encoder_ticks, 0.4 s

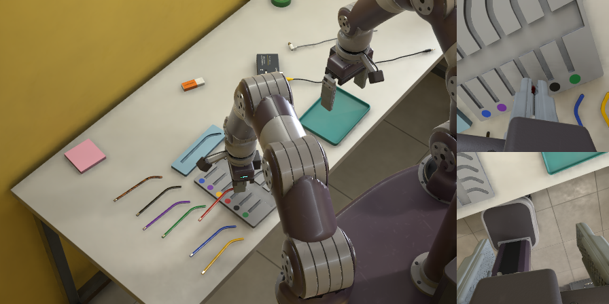R joints 8 7 34 105 0 35 -8, 390 -237 274, 0 0 -100, 0 -100 0, 94. L joints -24 59 22 77 1 20 -97, 459 6 57, 2 -2 -100, -86 50 -3, 5. Torso joints 824. Camera -304 704 1546, 46 -40 -80, -65 -76 1
2141,2128,2433,3239,2047,2441,1955,94,1771,2720,2296,2928,2062,2278,945,5,824

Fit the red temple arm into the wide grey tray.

2142,2128,2433,3238,2048,2441,1955,94,1672,2821,2230,2792,2073,2380,998,0,824
